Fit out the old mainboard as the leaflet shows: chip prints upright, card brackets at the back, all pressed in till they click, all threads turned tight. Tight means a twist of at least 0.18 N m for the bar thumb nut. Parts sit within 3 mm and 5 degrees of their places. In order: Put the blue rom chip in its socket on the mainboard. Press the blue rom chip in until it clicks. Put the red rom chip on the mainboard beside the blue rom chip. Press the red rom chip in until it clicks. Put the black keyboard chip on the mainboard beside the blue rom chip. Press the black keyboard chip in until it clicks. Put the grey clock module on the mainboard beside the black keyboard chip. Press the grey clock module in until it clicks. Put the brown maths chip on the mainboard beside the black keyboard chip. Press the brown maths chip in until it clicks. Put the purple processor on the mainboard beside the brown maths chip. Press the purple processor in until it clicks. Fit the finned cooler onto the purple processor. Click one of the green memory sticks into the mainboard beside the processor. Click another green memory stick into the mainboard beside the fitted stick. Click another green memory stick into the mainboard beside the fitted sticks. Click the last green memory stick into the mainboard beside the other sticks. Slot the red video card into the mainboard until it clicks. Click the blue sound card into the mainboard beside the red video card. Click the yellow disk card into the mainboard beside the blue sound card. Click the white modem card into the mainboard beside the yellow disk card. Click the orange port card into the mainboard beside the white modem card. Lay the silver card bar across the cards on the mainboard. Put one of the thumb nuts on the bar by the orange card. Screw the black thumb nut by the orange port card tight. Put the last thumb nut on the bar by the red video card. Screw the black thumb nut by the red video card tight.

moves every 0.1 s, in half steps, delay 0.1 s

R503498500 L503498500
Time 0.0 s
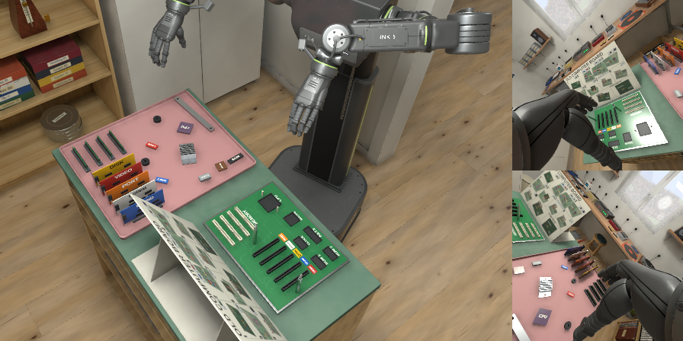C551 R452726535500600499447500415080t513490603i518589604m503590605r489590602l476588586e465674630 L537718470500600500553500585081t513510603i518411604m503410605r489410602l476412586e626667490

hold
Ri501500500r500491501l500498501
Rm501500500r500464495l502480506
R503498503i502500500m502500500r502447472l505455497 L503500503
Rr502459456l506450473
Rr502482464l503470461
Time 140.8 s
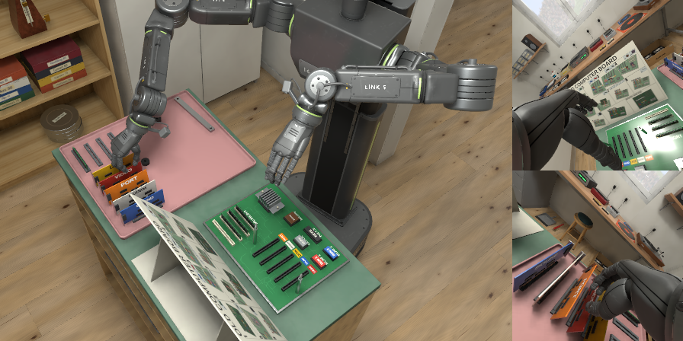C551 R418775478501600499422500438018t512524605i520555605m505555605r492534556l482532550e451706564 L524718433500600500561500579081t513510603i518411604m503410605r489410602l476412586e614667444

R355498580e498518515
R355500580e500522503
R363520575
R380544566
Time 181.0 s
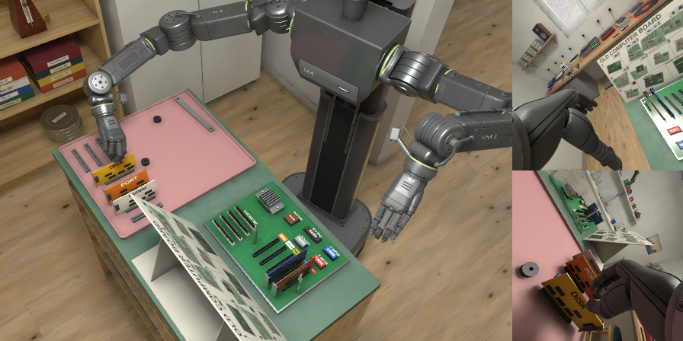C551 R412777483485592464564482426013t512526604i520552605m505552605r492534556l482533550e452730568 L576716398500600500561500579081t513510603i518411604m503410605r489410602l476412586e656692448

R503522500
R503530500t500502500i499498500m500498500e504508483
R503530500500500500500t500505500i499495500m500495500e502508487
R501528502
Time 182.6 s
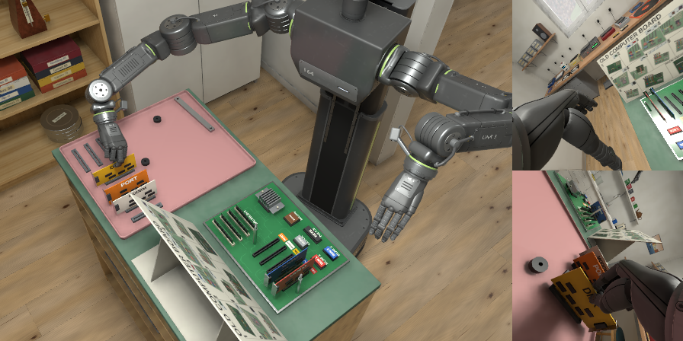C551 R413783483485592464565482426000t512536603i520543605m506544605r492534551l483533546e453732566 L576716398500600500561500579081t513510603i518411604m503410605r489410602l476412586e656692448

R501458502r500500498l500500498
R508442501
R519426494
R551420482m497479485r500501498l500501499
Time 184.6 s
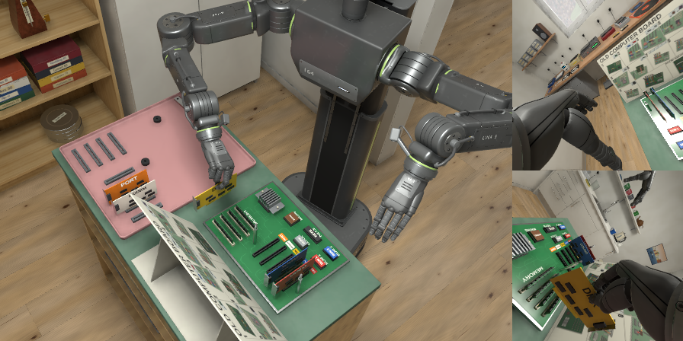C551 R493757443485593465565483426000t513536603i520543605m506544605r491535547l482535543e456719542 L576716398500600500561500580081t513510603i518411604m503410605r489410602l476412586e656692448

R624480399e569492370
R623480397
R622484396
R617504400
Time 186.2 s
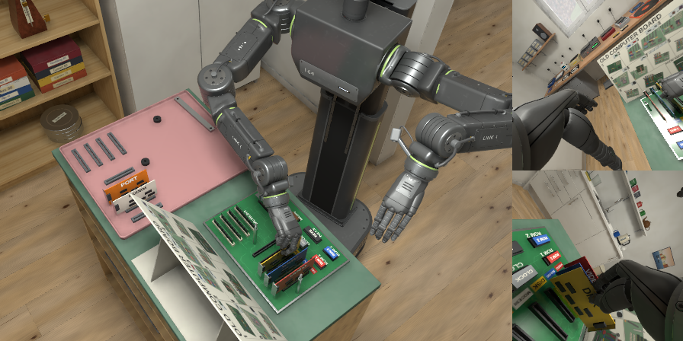C551 R530776412485592464564481425000t513536603i520543605m506544605r491535547l482535543e484730509 L576716398500600500561500579081t513510603i518411604m503410605r489410602l476412586e656692448

hold
R500498506t507537473m497478484r500501500
hold
R497498505
hold
R498498504
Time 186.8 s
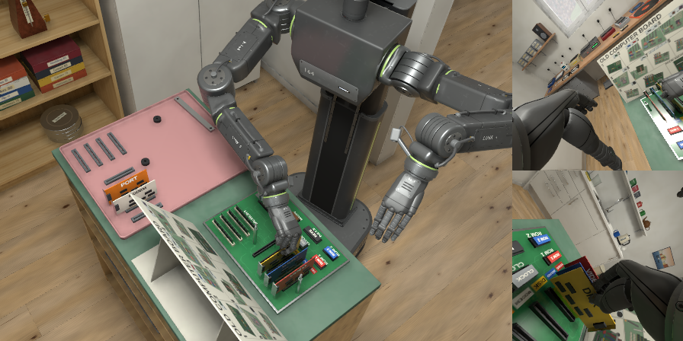C551 R529776412485592464564481425000t513536603i520543605m506544605r491536547l482535543e483730509 L576716398500600500561500579081t513510603i518411604m503410605r489410602l476412586e656692448

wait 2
R498502504496500498500
R498506507490500498500
R498510507
R500510506493500498500
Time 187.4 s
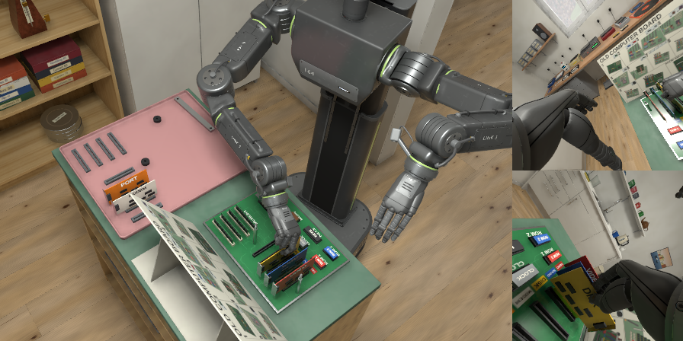C551 R529777413486591461564478426000t513536603i520543605m506544605r491536547l482535543e482732511 L576716398500600500561500579081t513510603i518411604m503410605r489410602l476412586e656692448

R500508503
R500508503
hold
hold
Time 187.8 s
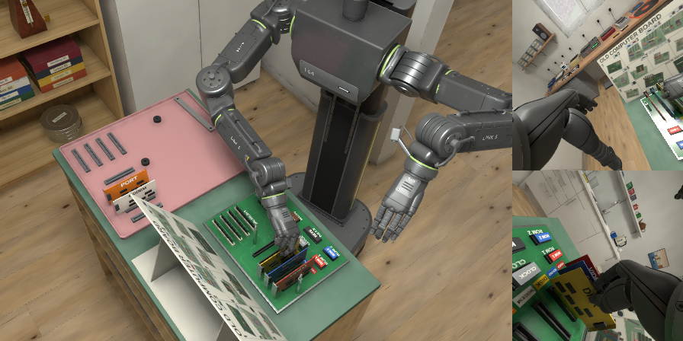C551 R529778413486591460564477426000t512536603i520543605m506544605r491536547l482535543e482733511 L576716398500600500561500579081t513510603i518411604m503410605r489410602l476412586e656692448

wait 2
R498506501
R498512501
R498516501
R496518501t508537474i494477486
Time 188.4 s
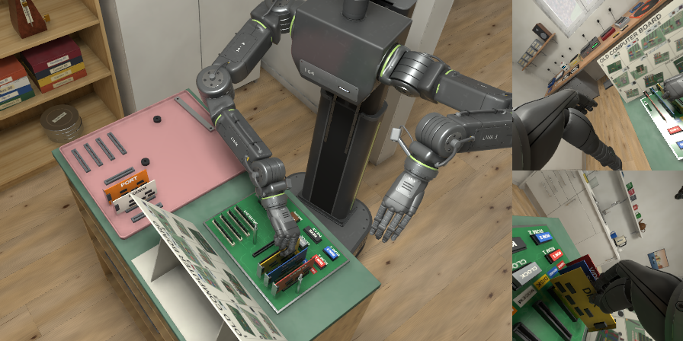C551 R529779413486591460564477426000t512536603i520543605m506544605r491536547l482535543e483734511 L576716398500600500561500579081t513510603i518411604m503410605r489410602l476412586e656692447

R496520501
R493522501
R492524499
R490524498
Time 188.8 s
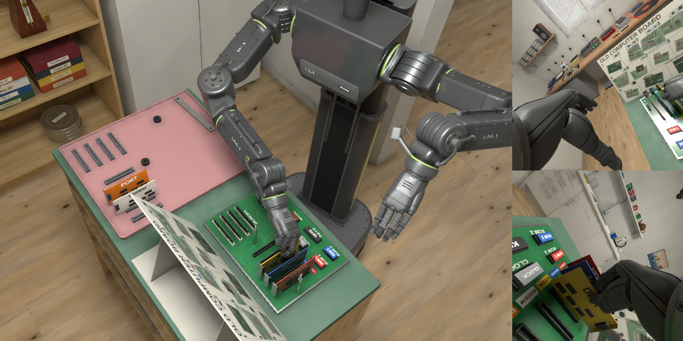C551 R530780413487590459564476427000t512536603i519543605m505544605r491536547l482535543e483734511 L577716398500600500561500580081t513510603i518411604m503410605r489410602l476412586e656692447

R493522498t508538471i495478487m498479486
hold
hold
hold
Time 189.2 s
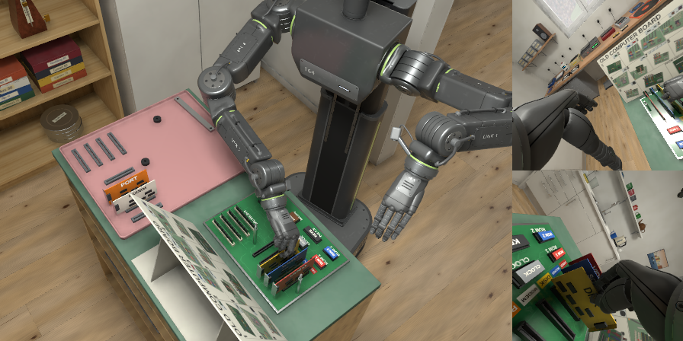C551 R529780413487590459564476427000t511537603i519544605m505544605r491536547l482535543e483735511 L576716398500600500561500579081t513510603i518411604m503410605r489410602l476412586e656692447

R498508501
R500498503t506530481i496483491m499483490
R498496504t502511495i499494497m500494497
R498496504t500499500i500501500m500501500
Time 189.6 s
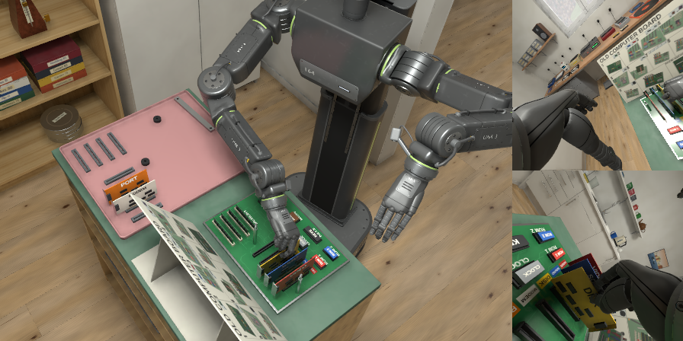C551 R529780413486591460564477426000t512536603i520544605m505545605r491536547l482535543e483734511 L576716397500600500561500579081t513510603i518411604m503410605r489410602l476412586e656692447

R500486506
R498472507
R492450509t500500499i499500500m500500499
R479432516t500497499i500503499m500503499e473458508
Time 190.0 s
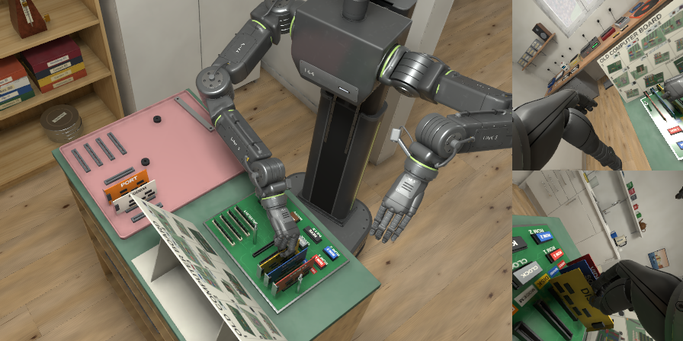C551 R529777413486591460564477426000t512534603i520546606m505546605r491536547l482535543e482733511 L576716397500600500561500579081t513510603i518411604m503410605r489410602l476412586e656692448

R444434530t500493501i500507499m500506500r500498502l500499503e450454528
R408446546i500506500r500497503e432456549
R378470562r500499505l500499505
R362490570503500500500r500500503l500499502
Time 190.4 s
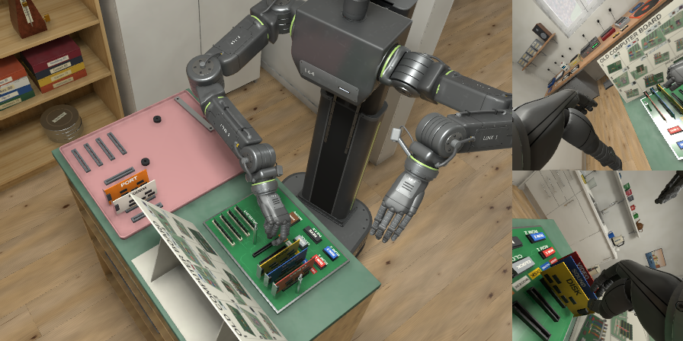C551 R518768418486590460564477426012t512528604i519552605m505552605r491534550l481534546e472726518 L576716398500600500561500579081t513510603i518411604m503410605r489410602l476412586e656692448

R353502576t501499500i501500500r500500502l500500501
R351508575r500500502l501500501
R351510575503500500500
R351512575504500502500r500500502
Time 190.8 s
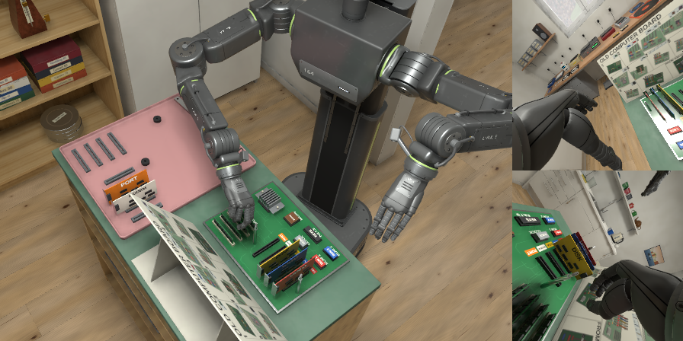C551 R495769429486591461564478426013t513527604i520552605m505552605r491534553l482533548e461725533 L576716398500600500561500579081t513510603i518411604m503410605r489410602l476412586e656692448

R351512575r500500502l500500501
R351512575504498502500l500500501
R351510575l500500501e475512575
R352512577503498500500l500500501e481512567
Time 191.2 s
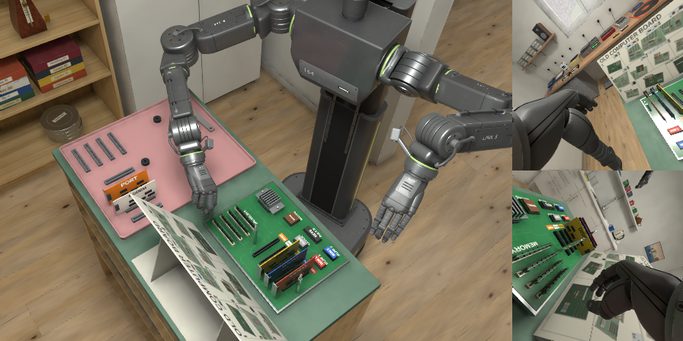C551 R472771440486592462564480426013t513527604i520552605m505552605r491534555l482533549e455726546 L576716398500600500561500579081t513510603i518411604m503410605r489410602l476412586e656692448

R351510575503500500500
R352512574503500500500
R354512573
R361514572
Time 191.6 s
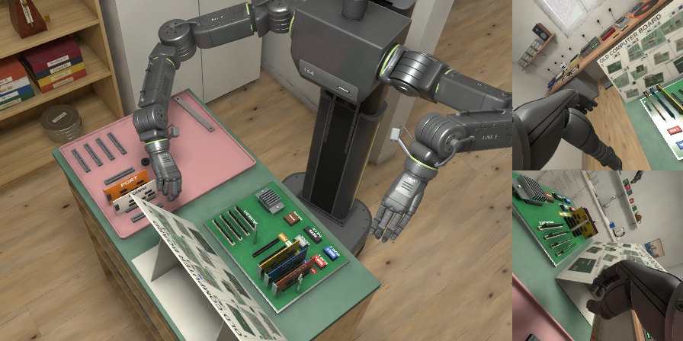C551 R448773451486592464564481426013t513527604i520552605m505552605r491534555l482533550e453729555 L576716398500600500561500579081t513510603i518411604m503410605r489410602l476412586e656692448

R381520562501500502500
R408522549
R444520530
hold
